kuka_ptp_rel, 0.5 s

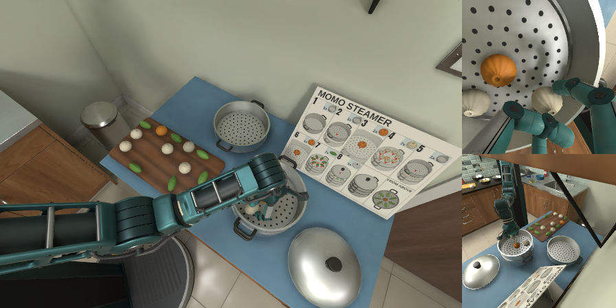R joints 7 38 69 10 -83 159, 585 -52 129, -24 -6 -97, -93 -26 25, 41, tips 0 29 106, 25 14 152, -25 15 152. Torso joints 741. Base. Camera 437 -174 739, 23 44 -87, 90 -44 1

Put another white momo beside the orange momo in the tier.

PTP_REL {A1 0.05, A2 -0.54, A3 -5.32, A4 0.20, A5 5.77, A6 -1.06}
GRIP(26.2)
